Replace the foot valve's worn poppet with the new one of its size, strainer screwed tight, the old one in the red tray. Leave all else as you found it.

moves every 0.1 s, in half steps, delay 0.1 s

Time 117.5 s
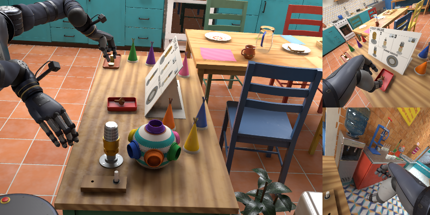C530 R449639438537592491563467429064t515507624i521587625m504587625r488587621l472589609e385578390 L459639588532593484455500411016t515475624i515431626m507456574r490460566l479462559e400604646

done
